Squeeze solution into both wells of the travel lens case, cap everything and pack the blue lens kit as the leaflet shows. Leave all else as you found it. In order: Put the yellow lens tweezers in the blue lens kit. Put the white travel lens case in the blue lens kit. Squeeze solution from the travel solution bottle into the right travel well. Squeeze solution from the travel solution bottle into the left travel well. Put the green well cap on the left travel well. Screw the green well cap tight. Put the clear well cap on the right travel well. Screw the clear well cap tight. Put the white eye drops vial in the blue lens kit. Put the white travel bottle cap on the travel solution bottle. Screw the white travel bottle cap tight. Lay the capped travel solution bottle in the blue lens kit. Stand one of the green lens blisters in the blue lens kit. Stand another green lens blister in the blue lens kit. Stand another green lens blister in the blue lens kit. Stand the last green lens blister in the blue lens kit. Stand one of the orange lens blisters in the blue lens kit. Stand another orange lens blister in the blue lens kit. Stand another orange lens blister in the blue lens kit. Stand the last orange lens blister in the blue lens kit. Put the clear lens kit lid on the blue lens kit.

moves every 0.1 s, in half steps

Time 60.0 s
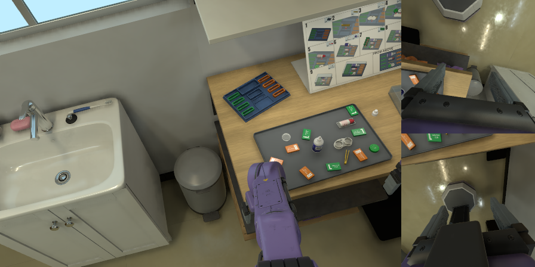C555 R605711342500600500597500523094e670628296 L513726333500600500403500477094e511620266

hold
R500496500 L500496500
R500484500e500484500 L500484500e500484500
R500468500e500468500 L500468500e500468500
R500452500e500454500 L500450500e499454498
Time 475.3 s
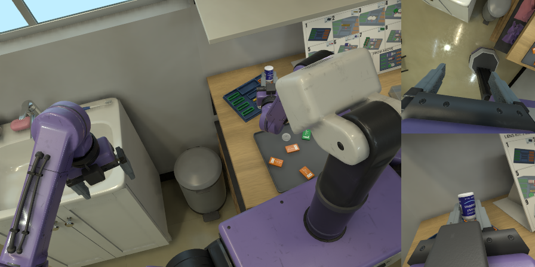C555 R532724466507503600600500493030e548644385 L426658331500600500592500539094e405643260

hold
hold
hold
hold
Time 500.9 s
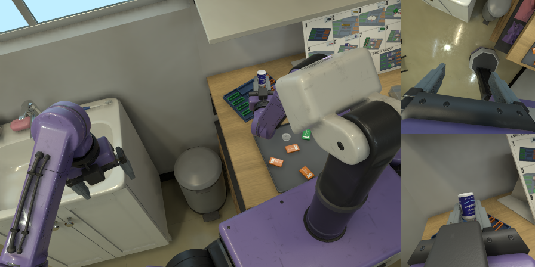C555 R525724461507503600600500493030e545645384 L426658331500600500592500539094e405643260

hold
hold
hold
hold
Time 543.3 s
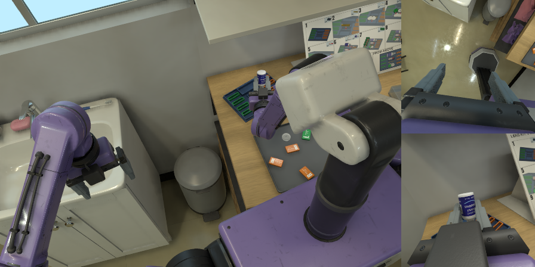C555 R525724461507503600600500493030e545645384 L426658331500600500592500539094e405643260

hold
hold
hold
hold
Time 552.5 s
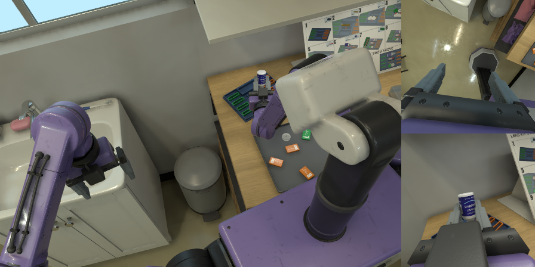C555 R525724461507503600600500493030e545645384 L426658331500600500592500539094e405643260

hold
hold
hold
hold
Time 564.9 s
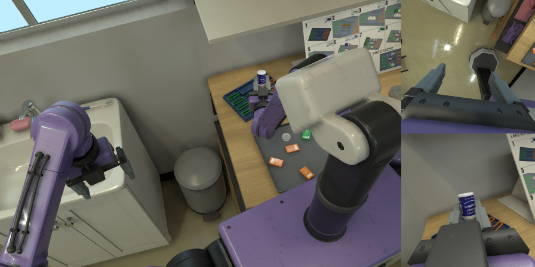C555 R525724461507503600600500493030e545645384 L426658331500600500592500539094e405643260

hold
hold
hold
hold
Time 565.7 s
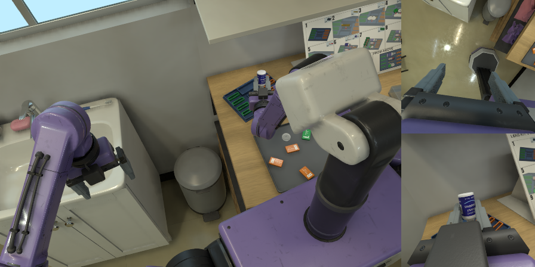C555 R525724461507503600600500493030e545645384 L426658331500600500592500539094e405643260

hold
hold
hold
hold
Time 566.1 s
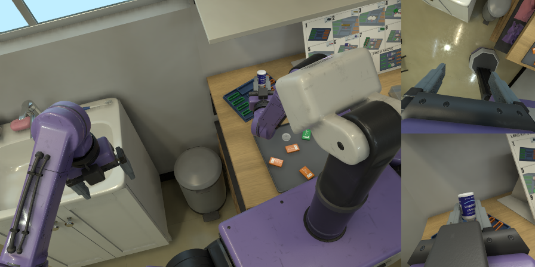C555 R525724461507503600600500493030e545645384 L426658331500600500592500539094e405643260

hold
hold
hold
hold
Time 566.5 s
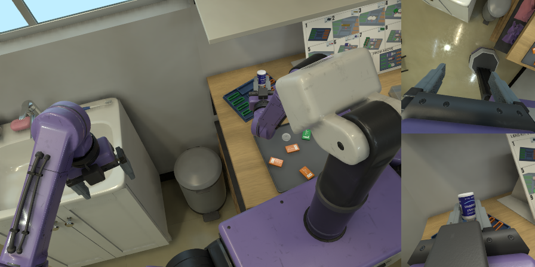C555 R525724461507503600600500493030e545645384 L426658331500600500592500539094e405643260

hold
hold
hold
hold
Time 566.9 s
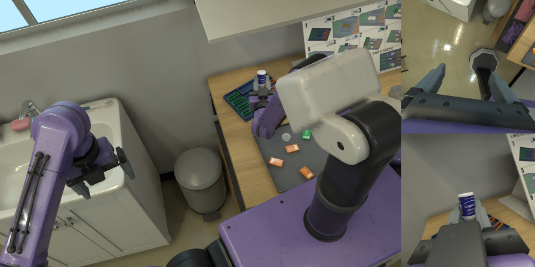C555 R525724461507503600600500493030e545645384 L426658331500600500592500539094e405643260

hold
hold
hold
hold
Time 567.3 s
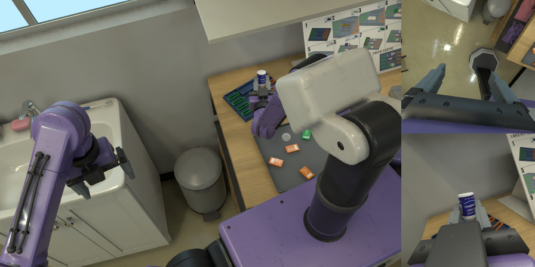C555 R525724461507503600600500493030e545645384 L426658331500600500592500539094e405643260

hold
hold
hold
hold
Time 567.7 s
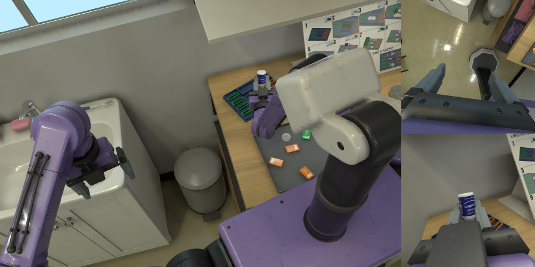C555 R525724461507503600600500493030e545645384 L426658331500600500592500539094e405643260

hold
hold
hold
hold
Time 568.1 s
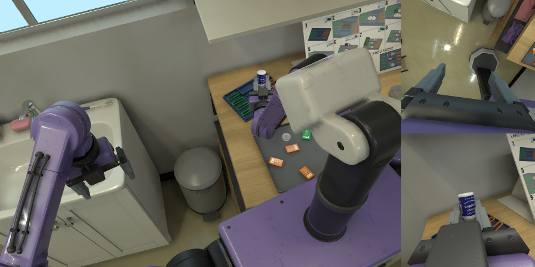C555 R525724461507503600600500493030e545645384 L426658331500600500592500539094e405643260

hold
hold
hold
hold
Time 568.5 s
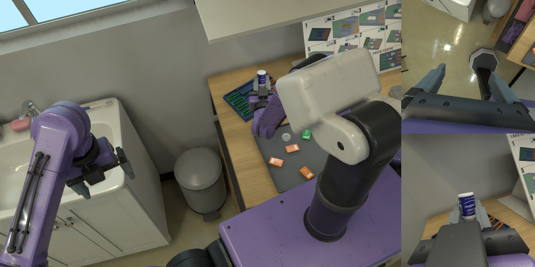C555 R525724461507503600600500493030e545645384 L426658331500600500592500539094e405643260

hold
hold
hold
hold
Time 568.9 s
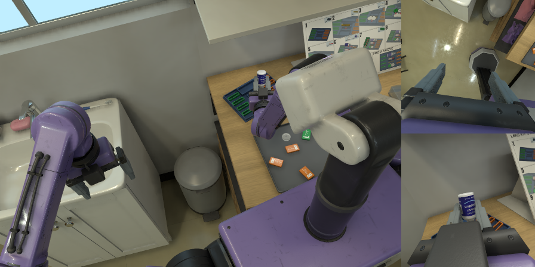C555 R525724461507503600600500493030e545645384 L426658331500600500592500539094e405643260

hold
hold
hold
hold
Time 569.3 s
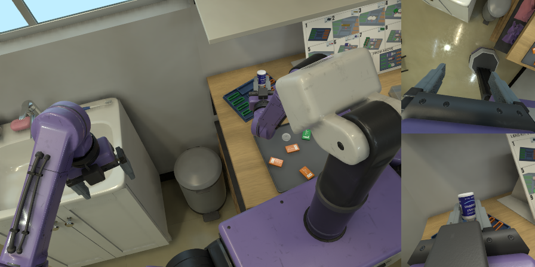C555 R525724461507503600600500493030e545645384 L426658331500600500592500539094e405643260

hold
hold
hold
hold
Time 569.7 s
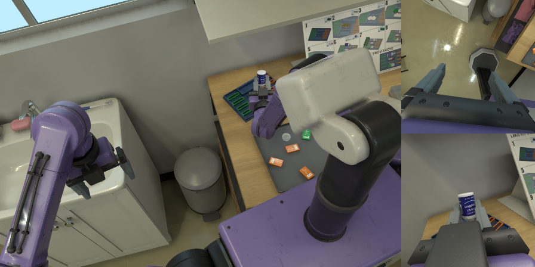C555 R525724461507503600600500493030e545645384 L426658331500600500592500539094e405643260

hold
hold
hold
hold
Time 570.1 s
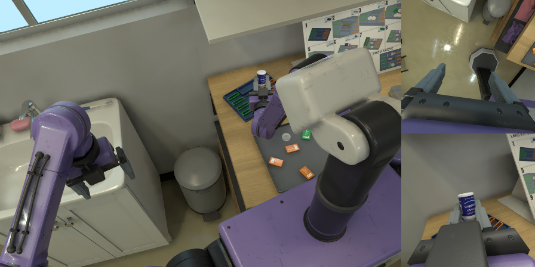C555 R525724461507503600600500493030e545645384 L426658331500600500592500539094e405643260

hold
hold
hold
hold
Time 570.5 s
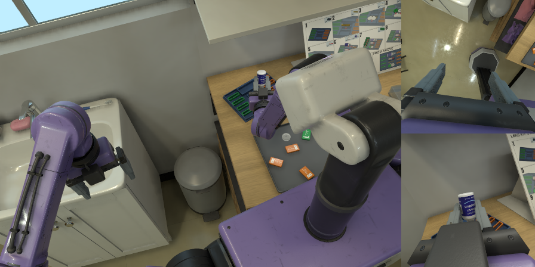C555 R525724461507503600600500493030e545645384 L426658331500600500592500539094e405643260

hold
hold
hold
hold
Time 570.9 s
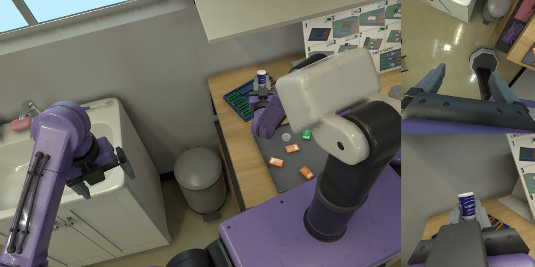C555 R525724461507503600600500493030e545645384 L426658331500600500592500539094e405643260

hold
hold
hold
hold
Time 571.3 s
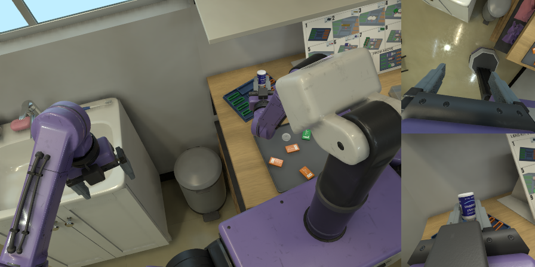C555 R525724461507503600600500493030e545645384 L426658331500600500592500539094e405643260

hold
hold
hold
hold
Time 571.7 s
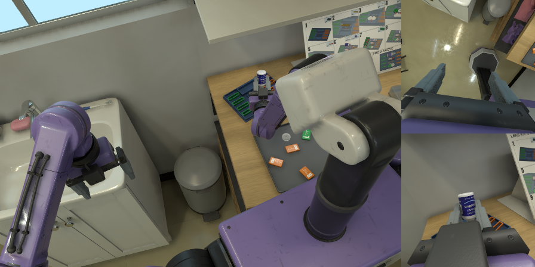C555 R525724461507503600600500493030e545645384 L426658331500600500592500539094e405643260

hold
hold
hold
hold
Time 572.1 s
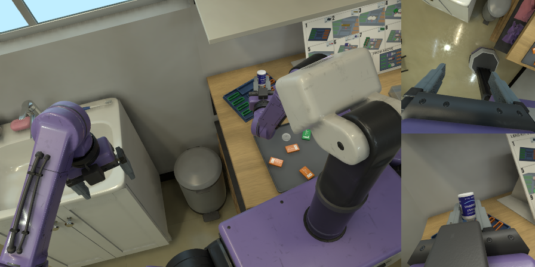C555 R525724461507503600600500493030e545645384 L426658331500600500592500539094e405643260

hold
hold
hold
hold
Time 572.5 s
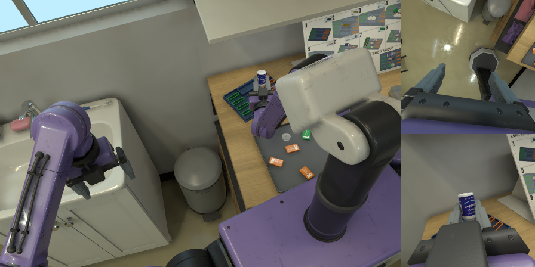C555 R525724461507503600600500493030e545645384 L426658331500600500592500539094e405643260

hold
hold
hold
hold
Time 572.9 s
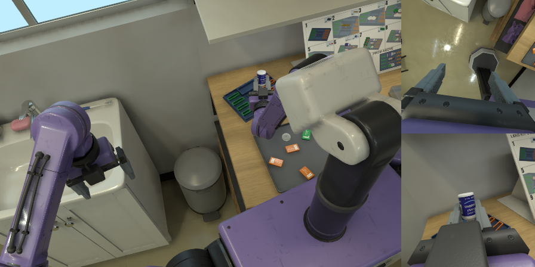C555 R525724461507503600600500493030e545645384 L426658331500600500592500539094e405643260

hold
hold
hold
hold
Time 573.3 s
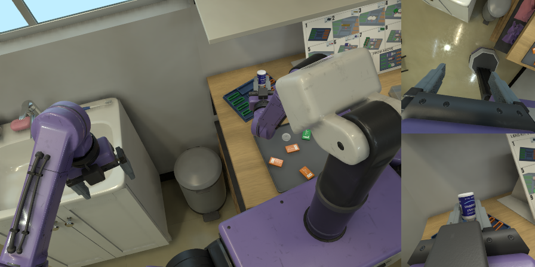C555 R525724461507503600600500493030e545645384 L426658331500600500592500539094e405643260

hold
hold
hold
hold
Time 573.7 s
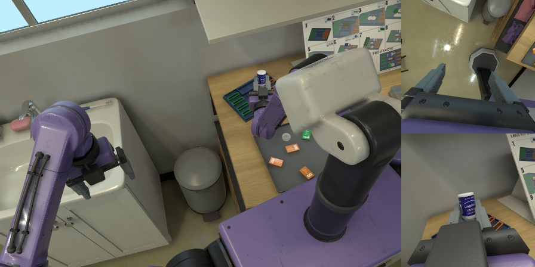C555 R525724461507503600600500493030e545645384 L426658331500600500592500539094e405643260

hold
hold
hold
hold
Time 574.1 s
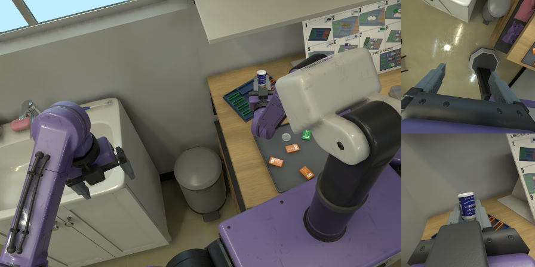C555 R525724461507503600600500493030e545645384 L426658331500600500592500539094e405643260

hold
hold
hold
hold
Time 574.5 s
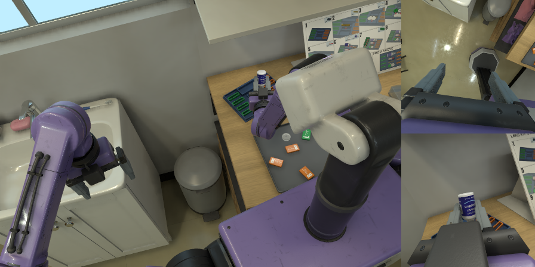C555 R525724461507503600600500493030e545645384 L426658331500600500592500539094e405643260

hold
hold
hold
hold
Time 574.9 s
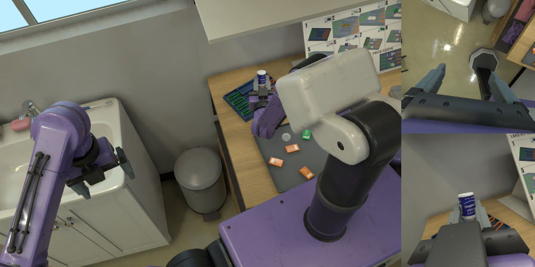C555 R525724461507503600600500493030e545645384 L426658331500600500592500539094e405643260

hold
hold
hold
hold
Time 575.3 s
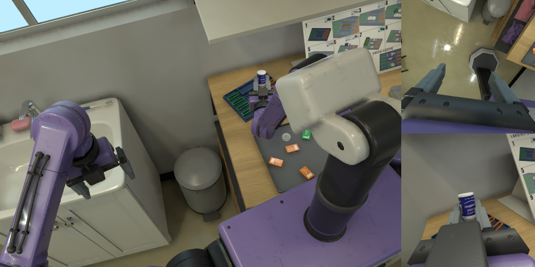C555 R525724461507503600600500493030e545645384 L426658331500600500592500539094e405643260

hold
hold
hold
hold
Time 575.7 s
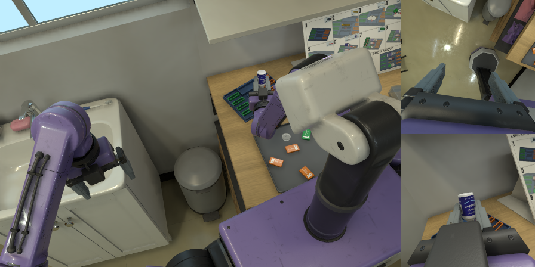C555 R525724461507503600600500493030e545645384 L426658331500600500592500539094e405643260

hold
hold
hold
hold
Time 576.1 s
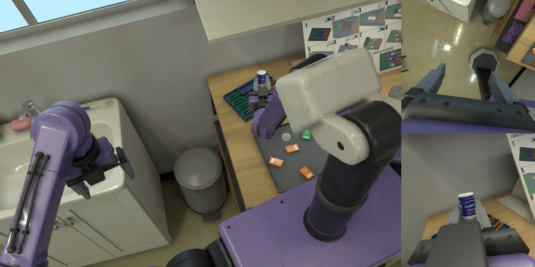C555 R525724461507503600600500493030e545645384 L426658331500600500592500539094e405643260

hold
hold
hold
hold
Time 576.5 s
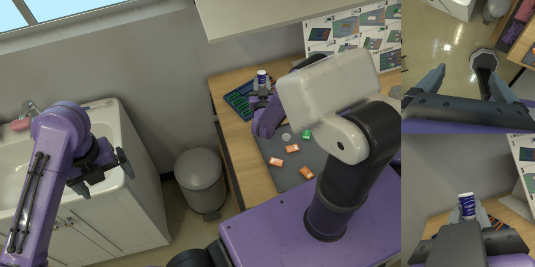C555 R525724461507503600600500493030e545645384 L426658331500600500592500539094e405643260

hold
hold
hold
hold
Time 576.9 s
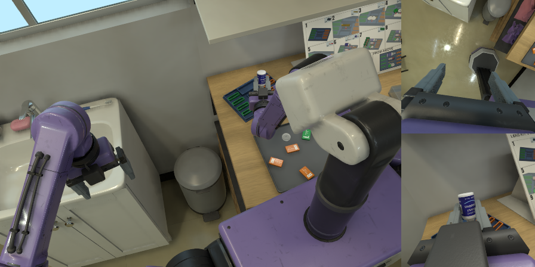C555 R525724461507503600600500493030e545645384 L426658331500600500592500539094e405643260

hold
hold
hold
hold
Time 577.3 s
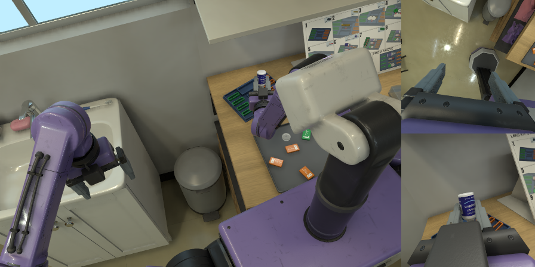C555 R525724461507503600600500493030e545645384 L426658331500600500592500539094e405643260

hold
hold
hold
hold
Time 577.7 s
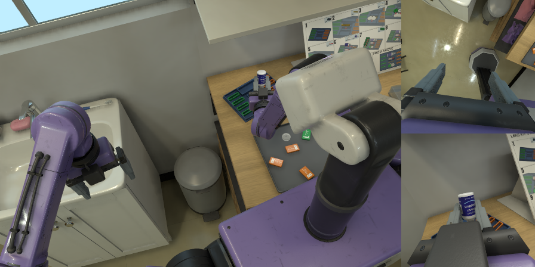C555 R525724461507503600600500493030e545645384 L426658331500600500592500539094e405643260

hold
hold
hold
hold
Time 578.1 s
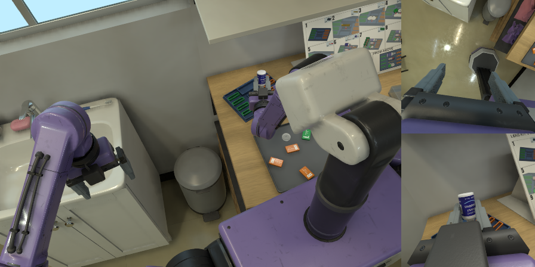C555 R525724461507503600600500493030e545645384 L426658331500600500592500539094e405643260

hold
hold
hold
hold
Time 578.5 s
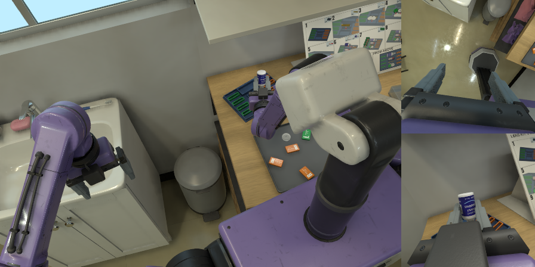C555 R525724461507503600600500493030e545645384 L426658331500600500592500539094e405643260

hold
hold
hold
hold
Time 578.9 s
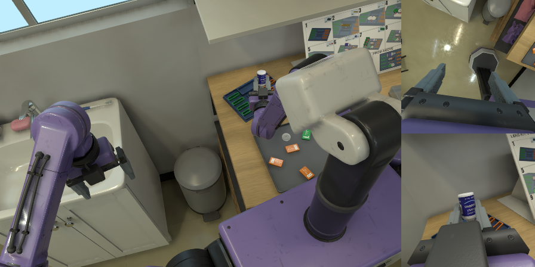C555 R525724461507503600600500493030e545645384 L426658331500600500592500539094e405643260

hold
hold
hold
hold
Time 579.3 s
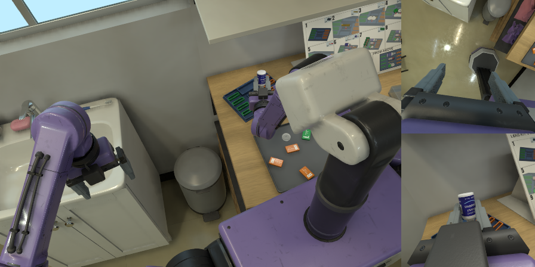C555 R525724461507503600600500493030e545645384 L426658331500600500592500539094e405643260

hold
hold
hold
hold
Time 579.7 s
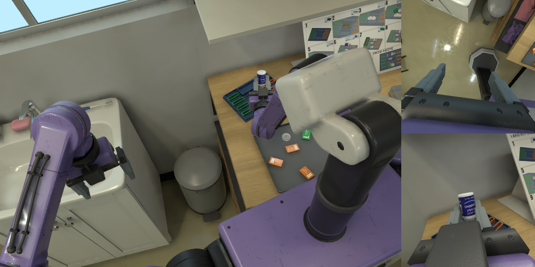C555 R525724461507503600600500493030e545645384 L426658331500600500592500539094e405643260

hold
hold
hold
hold
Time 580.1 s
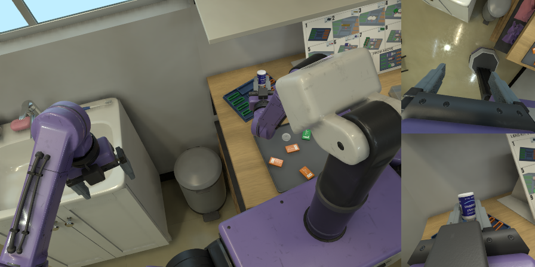C555 R525724461507503600600500493030e545645384 L426658331500600500592500539094e405643260

hold
hold
hold
hold
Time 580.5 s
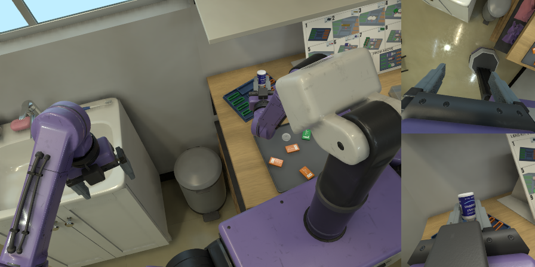C555 R525724461507503600600500493030e545645384 L426658331500600500592500539094e405643260

hold
hold
hold
hold
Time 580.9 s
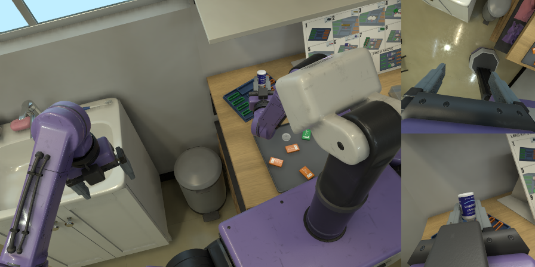C555 R525724461507503600600500493030e545645384 L426658331500600500592500539094e405643260

hold
hold
hold
hold
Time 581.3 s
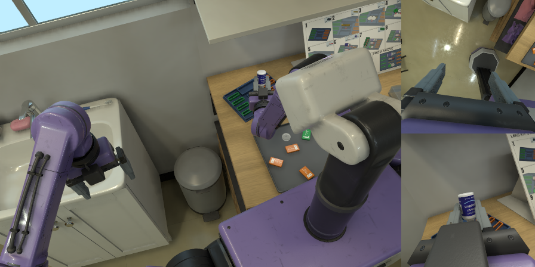C555 R525724461507503600600500493030e545645384 L426658331500600500592500539094e405643260

hold
hold
hold
hold
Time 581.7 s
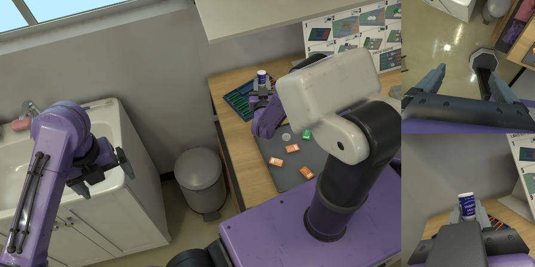C555 R525724461507503600600500493030e545645384 L426658331500600500592500539094e405643260

hold
hold
hold
hold
